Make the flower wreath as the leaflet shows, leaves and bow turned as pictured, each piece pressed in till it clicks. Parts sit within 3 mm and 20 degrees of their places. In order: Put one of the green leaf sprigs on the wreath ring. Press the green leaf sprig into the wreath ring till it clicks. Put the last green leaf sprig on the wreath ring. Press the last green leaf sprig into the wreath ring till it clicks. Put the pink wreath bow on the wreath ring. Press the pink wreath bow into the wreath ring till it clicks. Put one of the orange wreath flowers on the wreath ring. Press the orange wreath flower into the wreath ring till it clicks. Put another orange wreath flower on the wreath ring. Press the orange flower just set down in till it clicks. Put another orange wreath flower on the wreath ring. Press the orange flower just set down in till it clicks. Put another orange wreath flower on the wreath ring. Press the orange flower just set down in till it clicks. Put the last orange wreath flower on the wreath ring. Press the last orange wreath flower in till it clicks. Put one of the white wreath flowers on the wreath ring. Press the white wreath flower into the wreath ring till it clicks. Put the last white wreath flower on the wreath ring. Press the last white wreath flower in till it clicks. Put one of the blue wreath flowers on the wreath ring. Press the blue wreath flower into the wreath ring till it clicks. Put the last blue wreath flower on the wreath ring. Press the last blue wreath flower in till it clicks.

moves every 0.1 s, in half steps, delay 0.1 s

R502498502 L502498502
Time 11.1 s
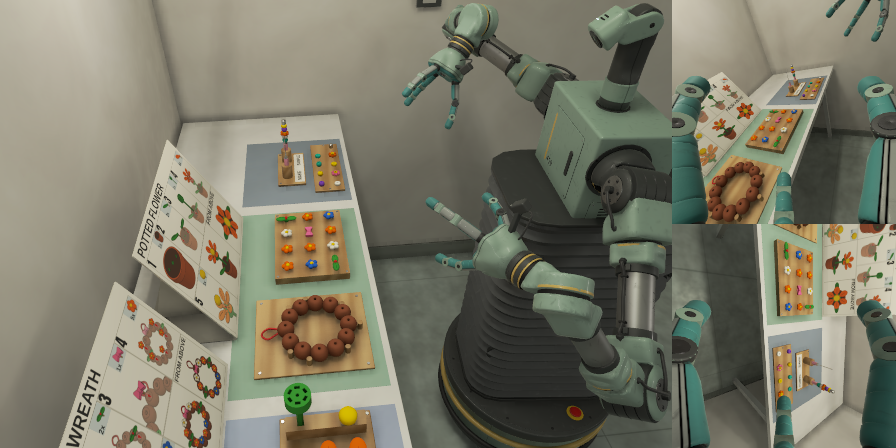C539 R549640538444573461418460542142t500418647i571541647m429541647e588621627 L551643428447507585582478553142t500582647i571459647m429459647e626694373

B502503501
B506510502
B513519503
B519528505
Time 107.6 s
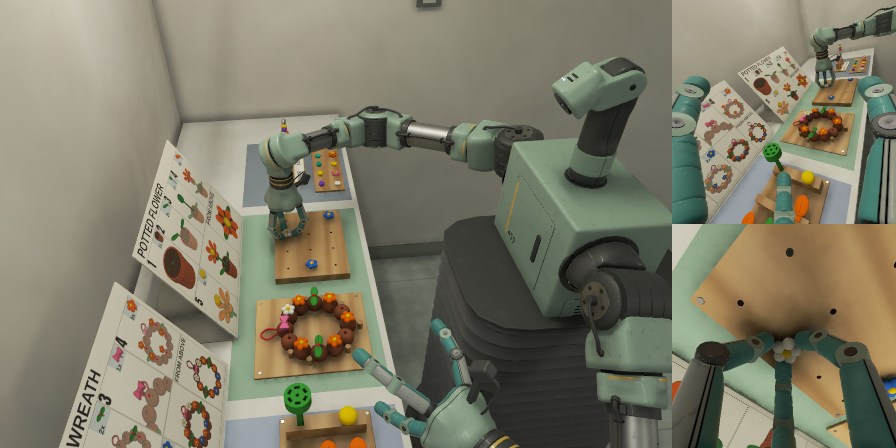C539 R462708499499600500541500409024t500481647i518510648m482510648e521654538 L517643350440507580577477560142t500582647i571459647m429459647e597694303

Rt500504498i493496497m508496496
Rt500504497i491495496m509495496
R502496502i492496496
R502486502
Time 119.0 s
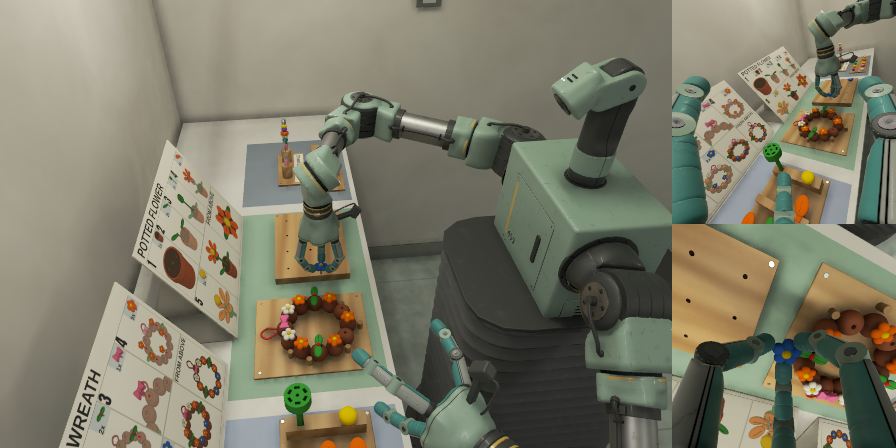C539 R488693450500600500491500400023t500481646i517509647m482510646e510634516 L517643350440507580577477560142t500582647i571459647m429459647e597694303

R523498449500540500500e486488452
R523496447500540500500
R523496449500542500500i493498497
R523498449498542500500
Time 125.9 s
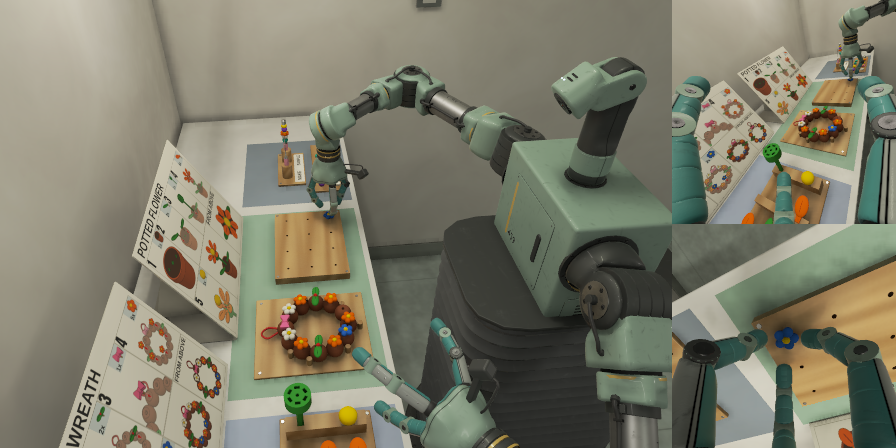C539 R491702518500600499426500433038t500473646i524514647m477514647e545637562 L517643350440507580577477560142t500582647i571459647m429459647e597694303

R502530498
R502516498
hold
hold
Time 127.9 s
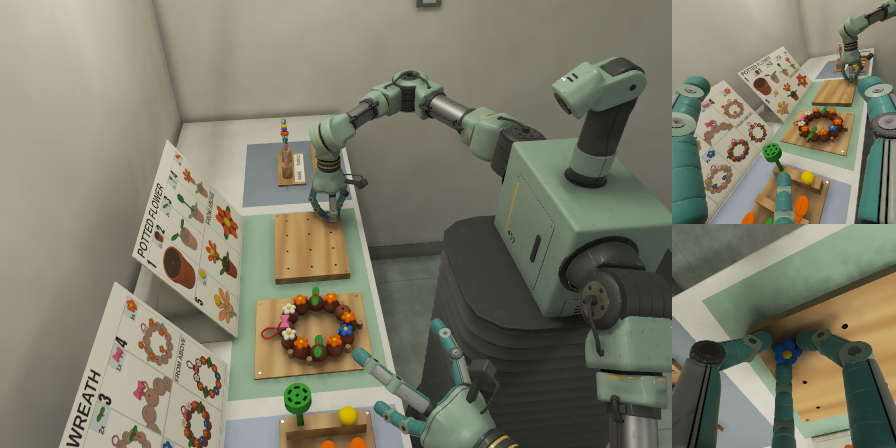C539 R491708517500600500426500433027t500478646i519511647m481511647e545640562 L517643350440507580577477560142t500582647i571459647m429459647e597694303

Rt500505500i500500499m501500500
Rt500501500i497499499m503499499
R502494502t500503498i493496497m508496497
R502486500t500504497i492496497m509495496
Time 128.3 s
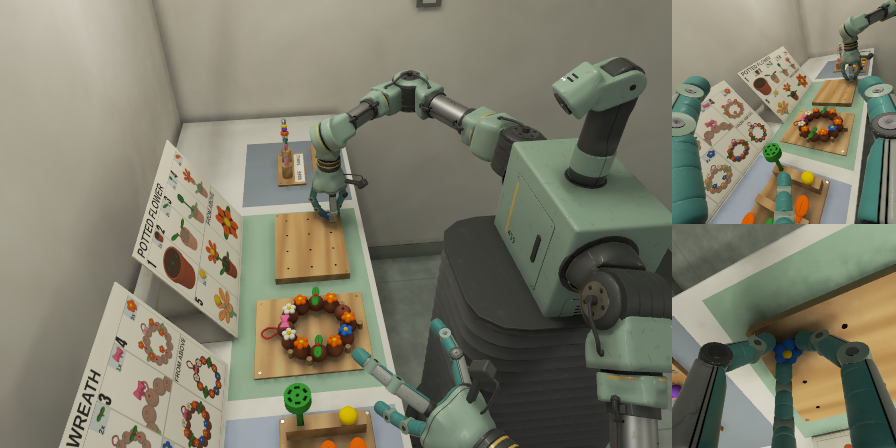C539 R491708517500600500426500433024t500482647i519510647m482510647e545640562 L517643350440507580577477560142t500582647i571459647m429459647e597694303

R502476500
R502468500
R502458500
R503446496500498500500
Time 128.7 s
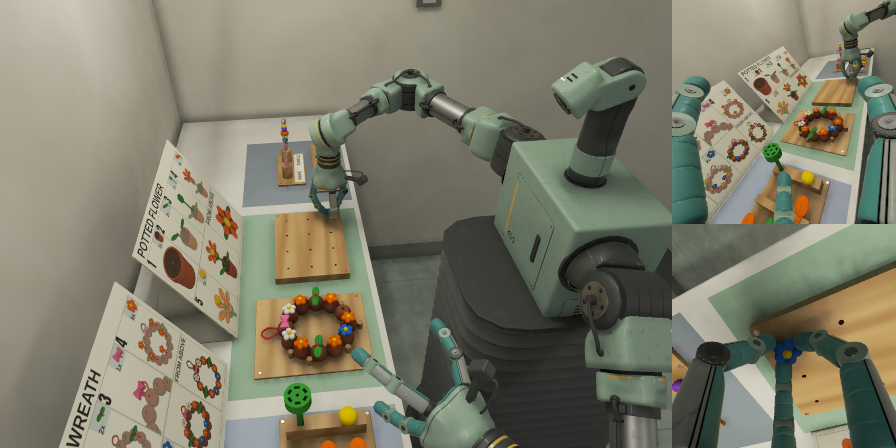C539 R491705517500600500426500433022t500482646i518510647m483509647e545639562 L517643350440507580577477560142t500582647i571459647m429459647e597694303

R503442478500492500500
R504446454500484500500
R508466424502472500500
R512484401502464500500
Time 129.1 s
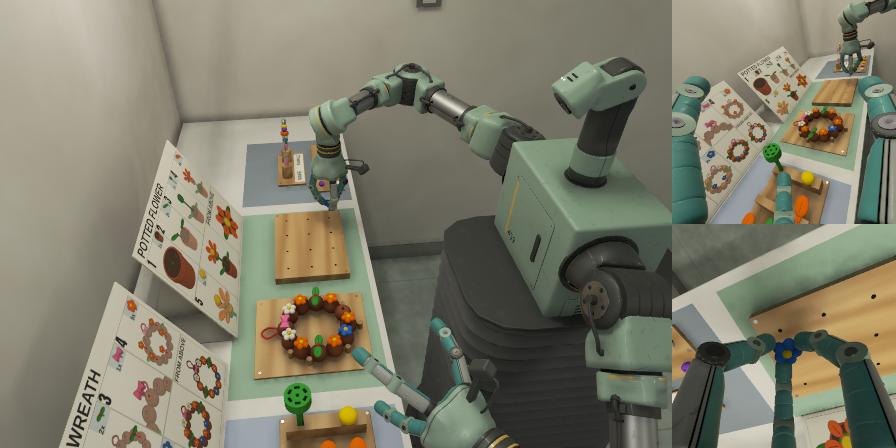C539 R491694512500600500431500428022t500482646i518510647m483509647e542634559 L517643350440507580577477560142t500582647i571459647m429459647e597694303

R514496385500460500500
R512498381498458500500
R514498381498458500500
R514498381500458500500
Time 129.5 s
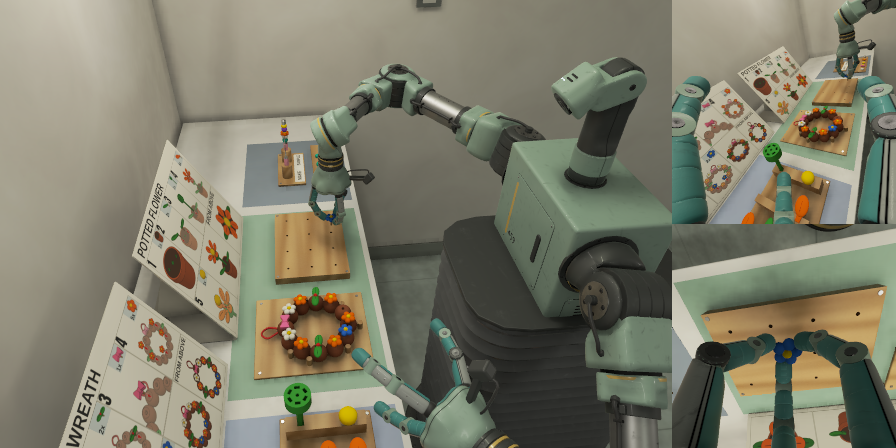C539 R493693493500600500449500414022t500482646i518510647m483509647e533632551 L517643350440507580577477560142t500582647i571459647m429459647e597694303

R514498381500456500500
R512498381500456500500
R512498383498458500500
R514496383498458500500i492498497
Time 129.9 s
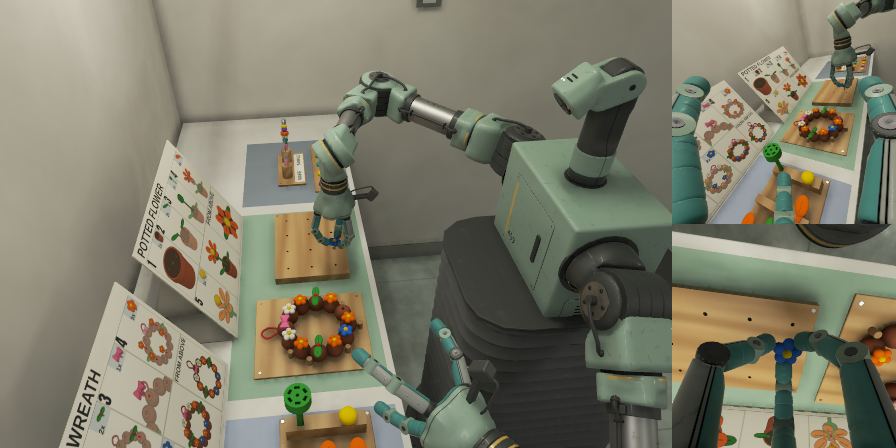C539 R495693468500600501478501402022t500482646i518510647m483509647e517631531 L517643350440507580577477560142t500582647i571459647m429459647e597694303

R514496383498458500500
R514498385500458500500
R512500395500458500500
R510500411498462500500
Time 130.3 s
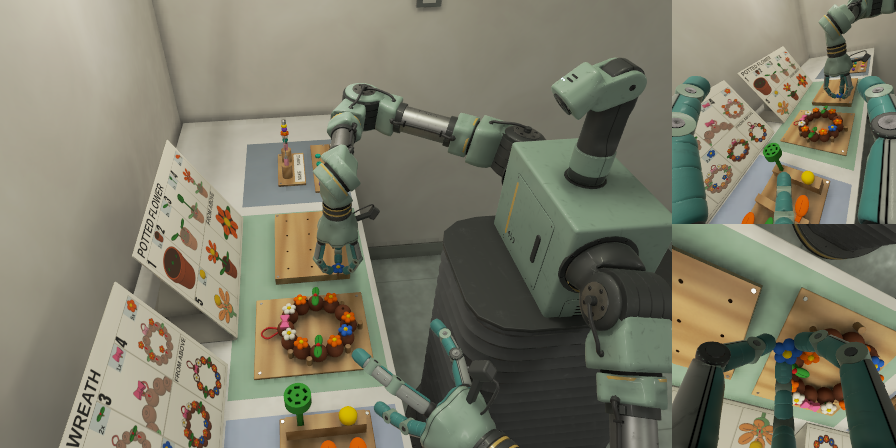C539 R497693448500600501502501400022t500482646i517510647m483509647e511631517 L517643350440507580577477560142t500582647i571459647m429459647e597694303

R509510437498474500500
R505520460e489528464
R504518482e493528479
R503506496498500502500e497516492
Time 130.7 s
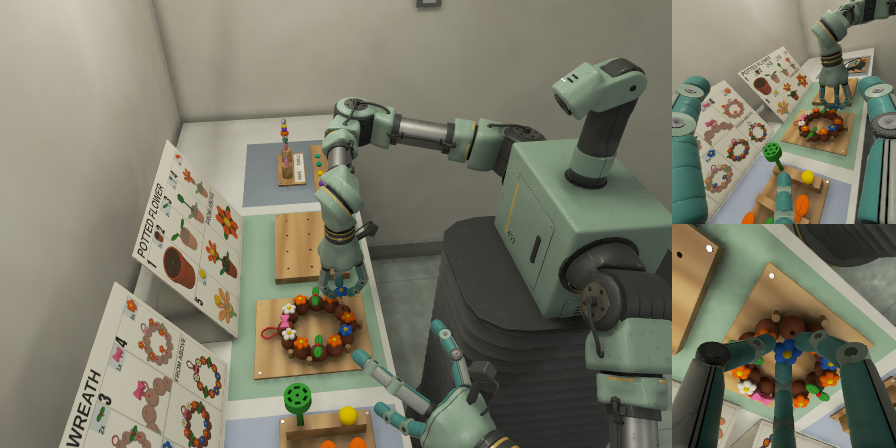C539 R498696434501600500521500402022t500482646i517510647m483509647e506635503 L517643350440507580577477560142t500582647i571459647m429459647e597694302

R502498500
hold
hold
hold
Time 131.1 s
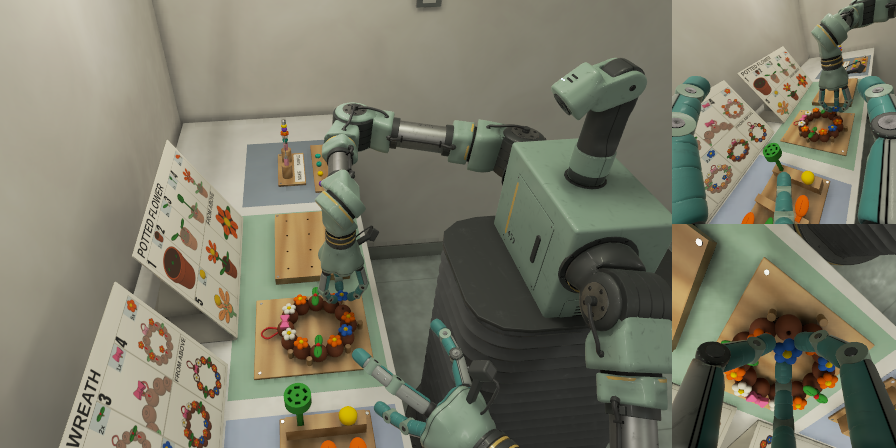C539 R498697433500600500521500402022t500482646i517510647m483509647e506635503 L517643350440507580577477560142t500582647i571459647m429459647e597694303

hold
R501498504
hold
R501498504
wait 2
R504502501
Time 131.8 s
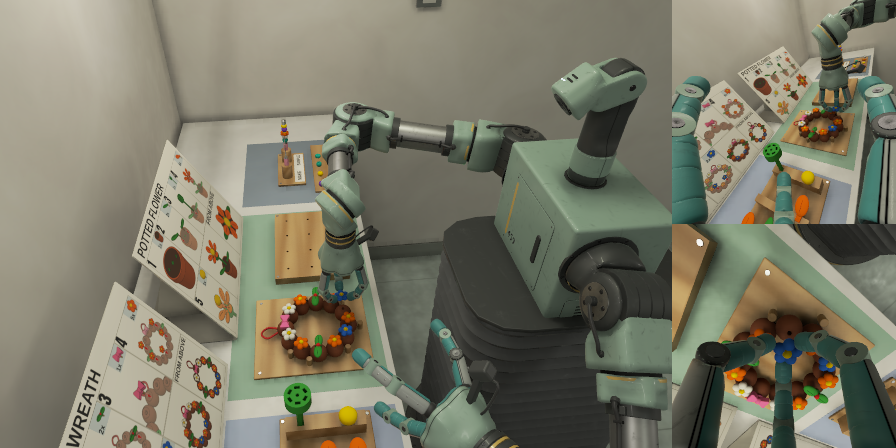C539 R498697434500600500521500402022t500482646i517510647m483509647e506635504 L517643350440507580577477560142t500582647i571459647m429459647e597694303

R508508499
R508512499
R506512499
R502510500
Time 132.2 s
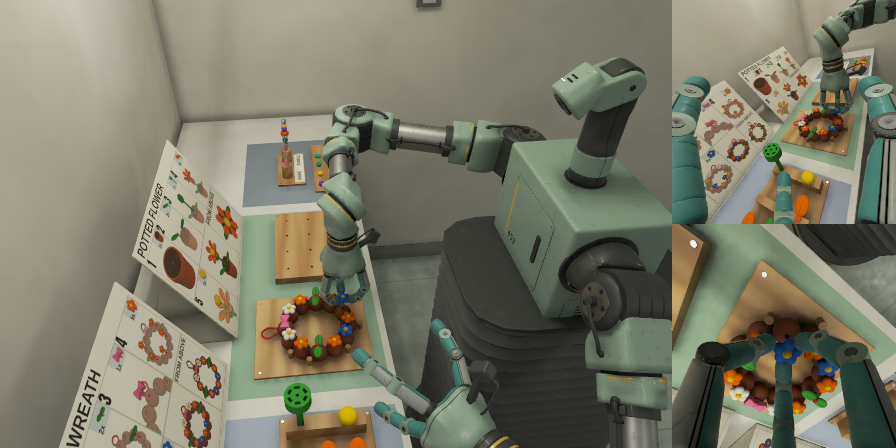C539 R499699433500600500521500402022t500482646i517510647m483509647e506636503 L517643350440507580577477560142t500582647i571459647m429459647e597694303

R502508500
R502508502
R502508502
R502510502
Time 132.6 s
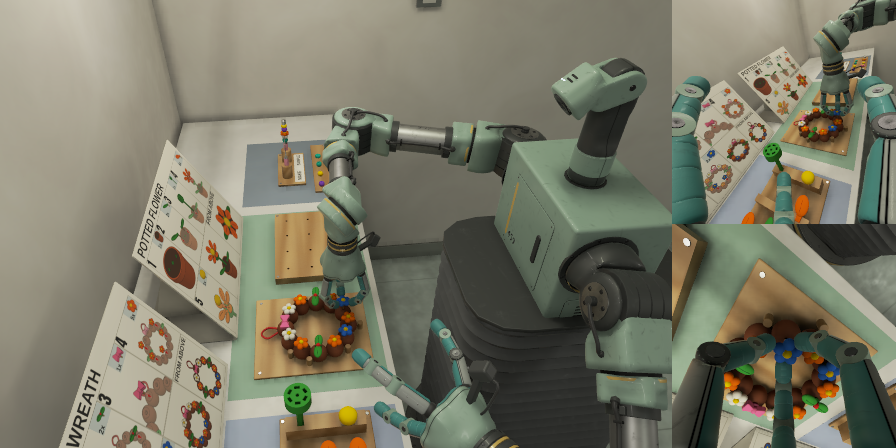C539 R499701433500600500521500402022t500482646i517510647m483509647e506638503 L517643350440507580577477560142t500582647i571459647m429459647e597694303

R502510502
hold
hold
Rt500503499m509497497
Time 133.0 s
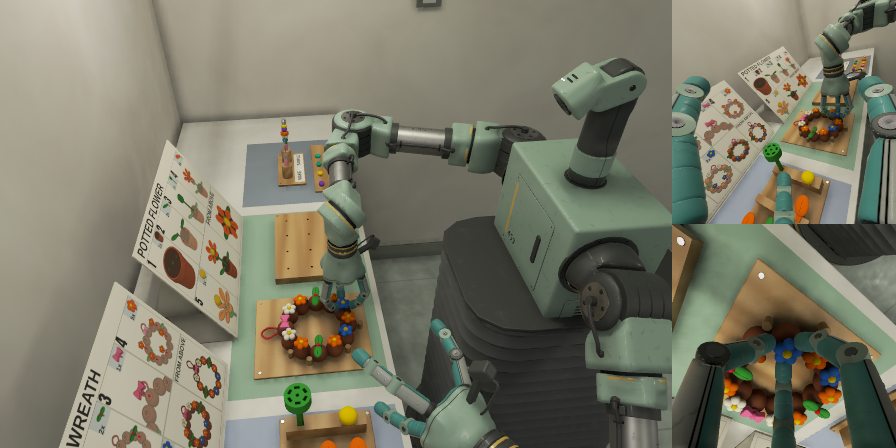C539 R499703433500600500521500402022t500482646i517510647m483509647e506639503 L517643350440507580577477560142t500582647i571459647m429459647e597694303

hold
hold
Rt500502499i496499498m504498498
R502494502t500501500i499500500m500500499
R502486502t500499500i501501500m499501500
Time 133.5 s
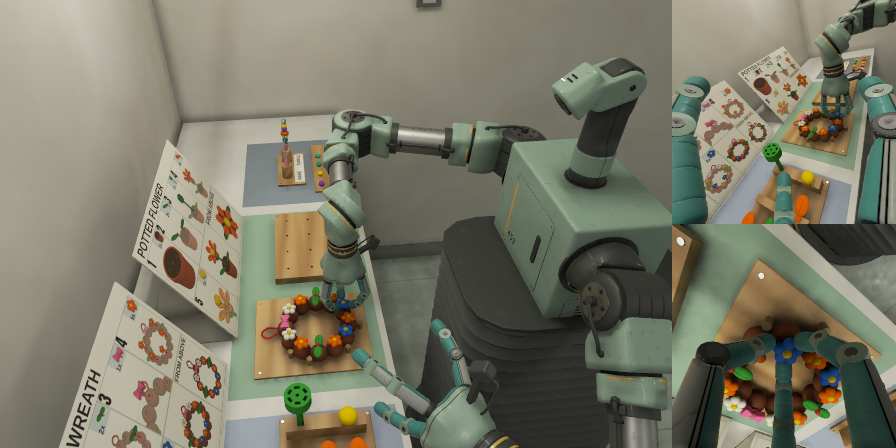C539 R499702433500600500521500402023t500482646i518510647m482510647e506639503 L517643350440507580577477560142t500582647i571459647m429459647e597694303

R502480502t500497500i502501500m498501500
R504476503t500496500i504502500m497502500
R507478505t500494500i505503500m494503500
R518484513502500500500t500495500m496503500
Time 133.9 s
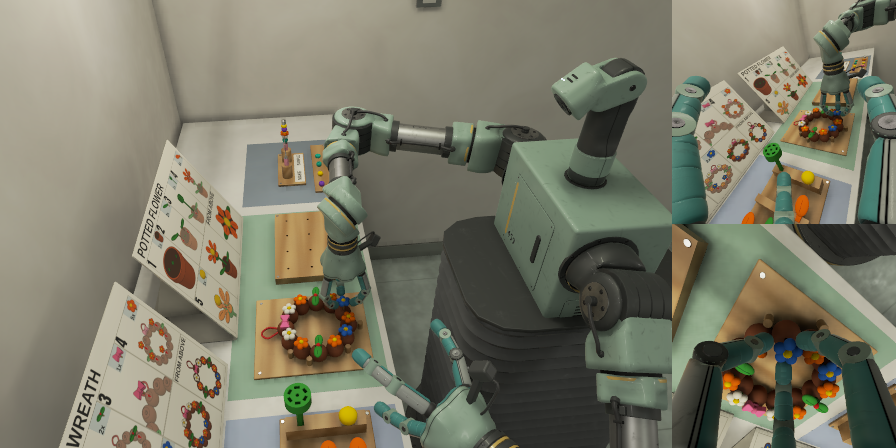C539 R499700433500600500521500402028t500479646i520511647m480511647e506637503 L517643350440507580577477560142t500582647i571459647m429459647e597694303

R528490520t500496501
R528500520
R518508515t500499500
R509516509
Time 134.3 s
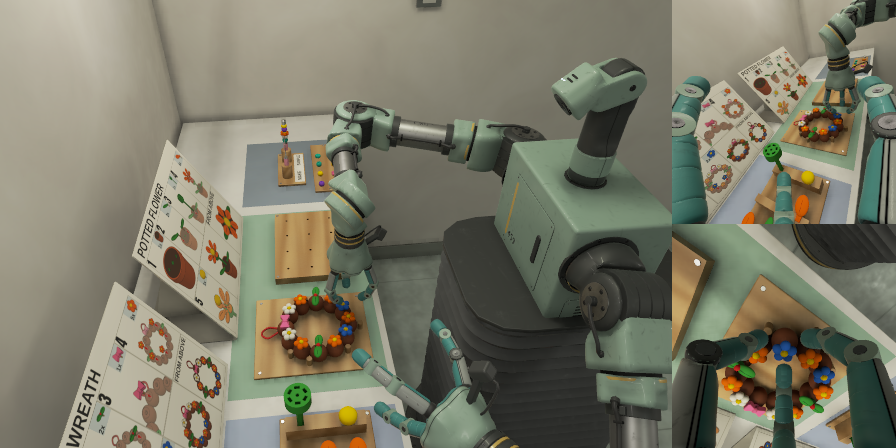C539 R503698436500600500521501402038t500473647i524514647m476514647e507635505 L517643350440507580577477560142t500582647i571459647m429459647e597694303

R505518505
R502522502
R504526503
R503526505
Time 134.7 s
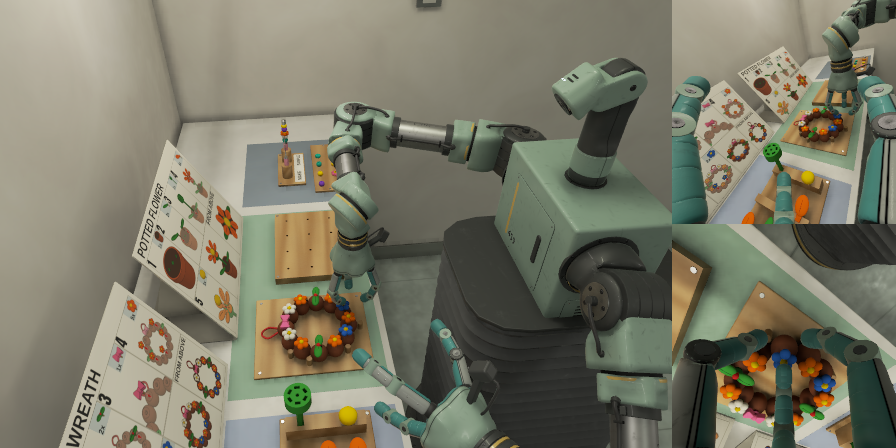C539 R504700436499600500521500402037t500473646i524514647m478513645e507636506 L517643350440507580577477560142t500582647i571459647m429459647e597694303

R505520507
R505508507m497502504
R505492507m496503504
R505472505m496503504
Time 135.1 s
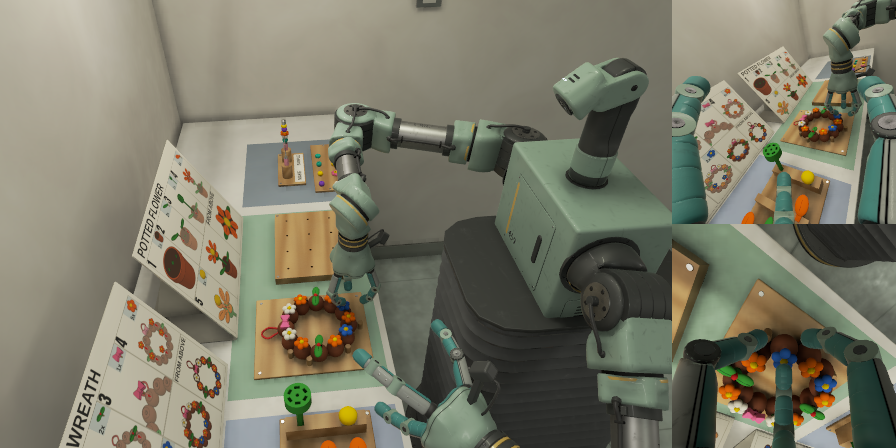C539 R504701436498600499521500402037t500473646i524514647m478513645e507636507 L517643350440507580577477560142t500582647i571459647m429459647e597694303

R504458503e501474494
R502462500m499500500
Rm501499499
R502494502m502499499
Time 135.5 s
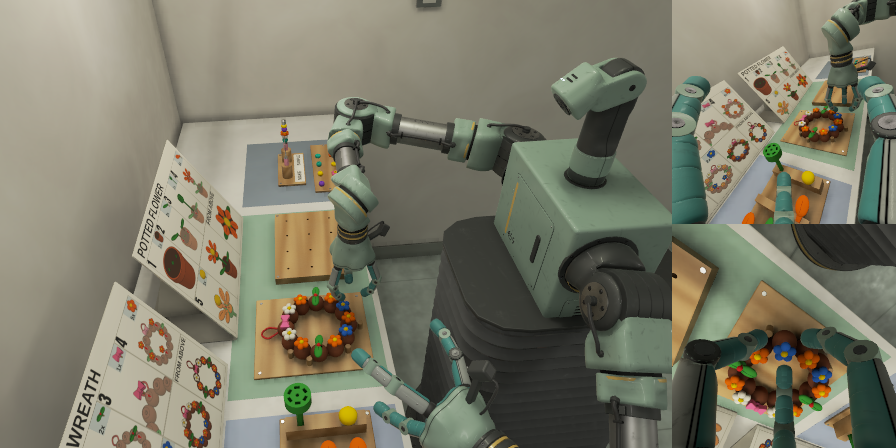C539 R504695436500600500521500402039t500473646i524514647m475515648e507633506 L517643350440507580577477560142t500582647i571459647m429459647e597694303

hold
hold
R497462520t500491500i507504500m493504500
R491428539t500483500i514508500m486508500
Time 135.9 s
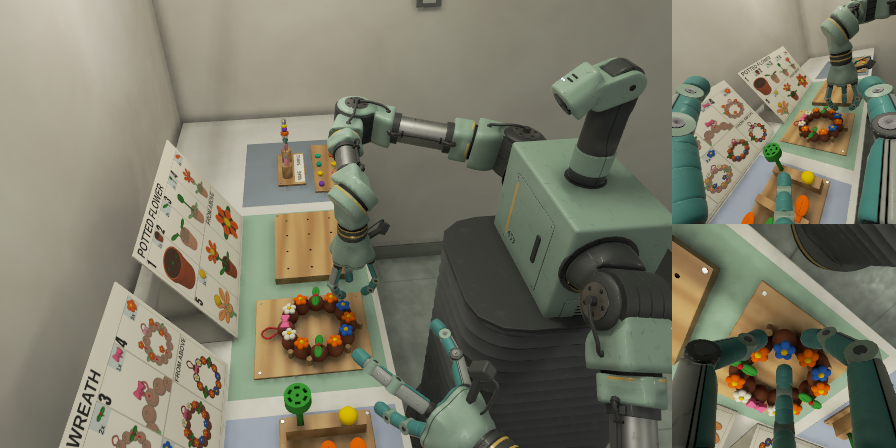C539 R504695437500600501521501402039t500473646i524514647m476514647e507633506 L517643350440507580577477560142t500582647i571459647m429459647e597694303

R484406560t500477500i520512500m480511500
R482412570497500504500t500475500i523513500m477513500
R484430571496500516500t500474500i524514499m476514499
R487450565494500529500t500474500i524514499m476514499
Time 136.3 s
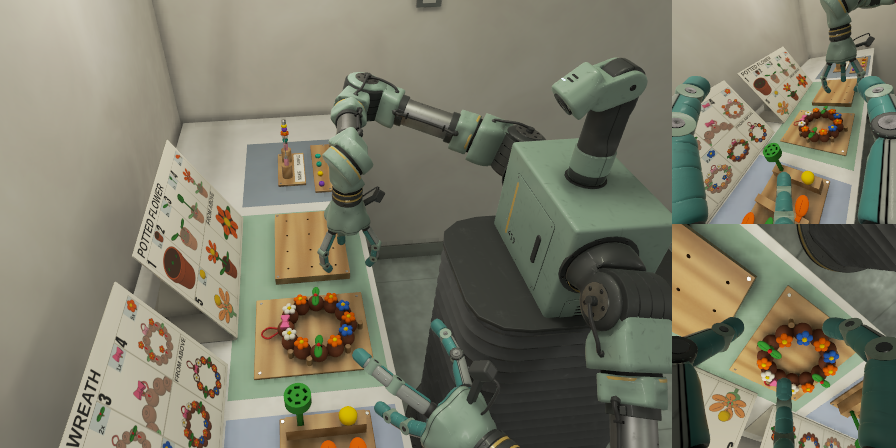C539 R501679447498600499521500402093t500445647i547527648m453527648e512622515 L517643350440507580577477560142t500582647i571459647m429459647e597694303

R487464567495500538500t500478500i520511499m480512499
R484468574492500541500i513507499m487507499
R483468582492500541500e550520590
R482468586492500541500t500498499e556530592
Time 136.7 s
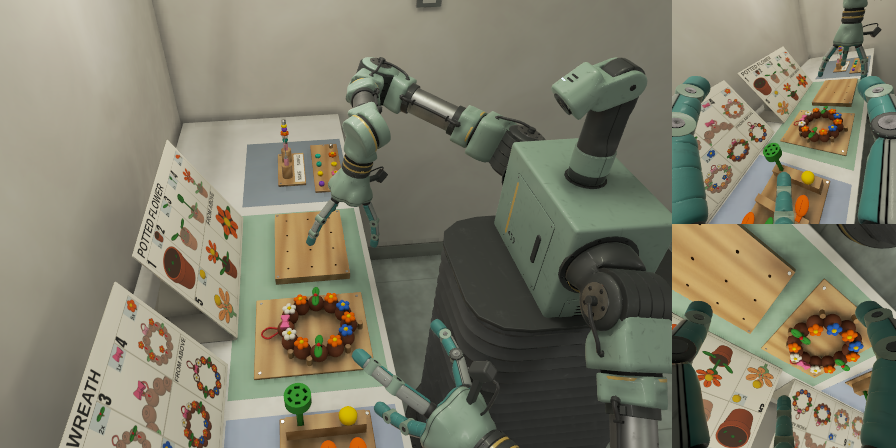C539 R496671462471595494521500402142t500419647i571541646m429541646e522621535 L517643350440507580577477560142t500582647i571459647m429459647e597694303

R482468586493500539500
R480468586493500539500
R480468586493502539500
R480470584493502539500
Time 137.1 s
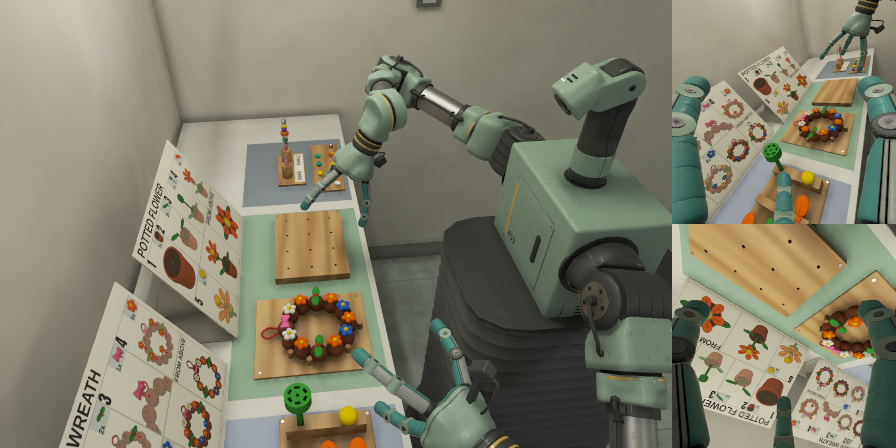C539 R492666476450586490521501402142t500418646i571541646m429541646e531625548 L517643350440507580577477560142t500582647i571459647m429459647e597694302

R483472576493500537500
R487476567496500532500
R492482543497500522500
hold
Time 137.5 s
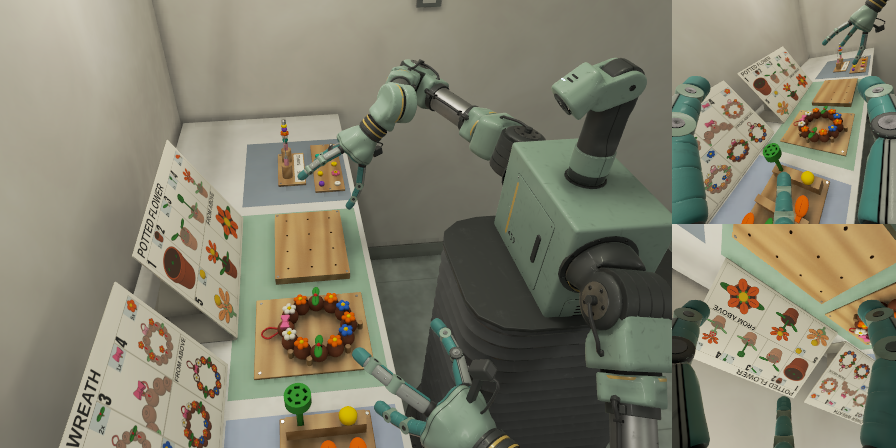C539 R489661490432572487520502402142t500418646i571541646m429541646e546633562 L517643350440507580577477560142t500582647i571459647m429459647e597694302

hold
hold
hold
hold
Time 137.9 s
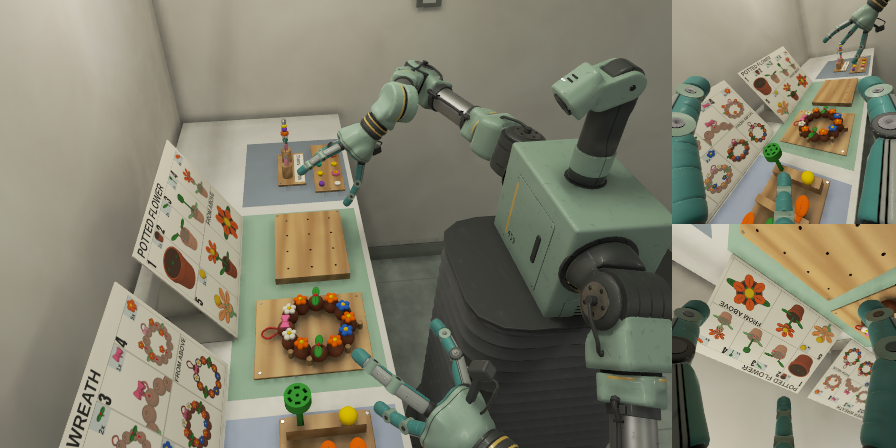C539 R488660491430570487520502402142t500418646i571541646m429541646e549635564 L517643350440507580577477560142t500582647i571459647m429459647e597694302

hold
hold
R502500498
hold
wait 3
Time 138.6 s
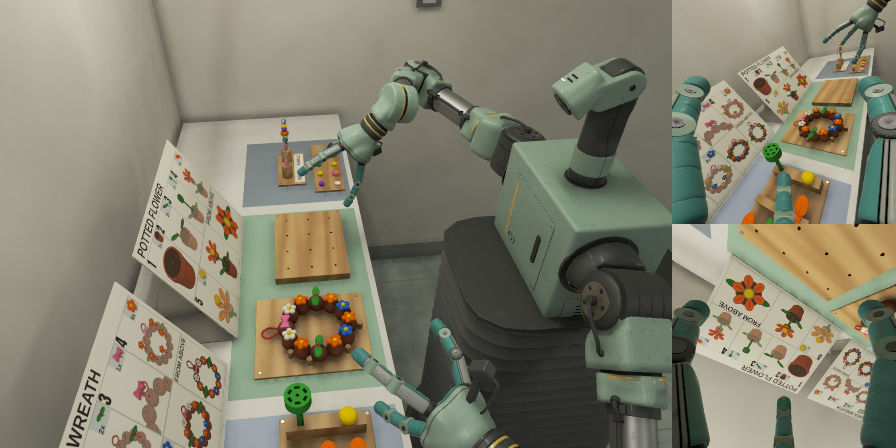C539 R488661491430570487520502402142t500418646i571541646m429541646e549635564 L517643350440507580577477560142t500582647i571459647m429459647e597694302

hold
hold
hold
hold
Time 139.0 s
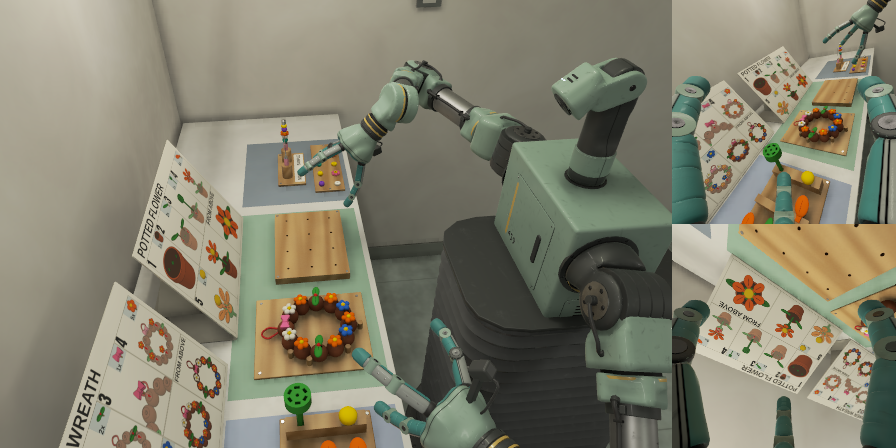C539 R488661491430570487520502402142t500418646i571541646m429541646e549635564 L517643350440507580577477560142t500582647i571459647m429459647e597694302

hold
hold
hold
hold
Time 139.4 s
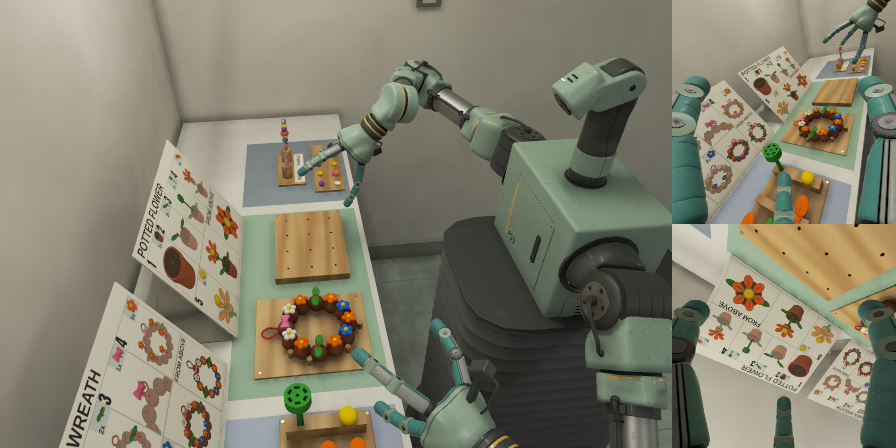C539 R488661491430570487520502402142t500418646i571541646m429541646e549635564 L517643350440507580577477560142t500582647i571459647m429459647e597694302

done
